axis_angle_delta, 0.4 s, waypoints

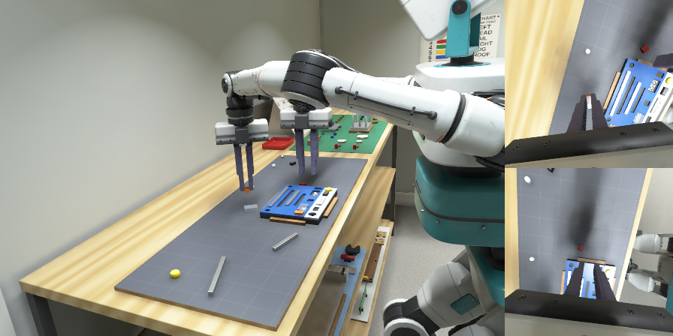R 403 -114 73, 0 0 -100, -99 16 0, 23. L 549 -8 65, 1 0 -100, -95 -30 -1, 11. Base. Camera 258 874 408, 28 -91 -31, -96 -27 -8

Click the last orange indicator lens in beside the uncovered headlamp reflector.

right position: 5.7 -13.2 0.0; rotation: -0.35 -0.94 0.00 0.5
left position: -7.1 -3.5 0.2; rotation: 0.00 0.02 1.00 26.2; gripper: 0.0
base: 0.0 0.0 0.0
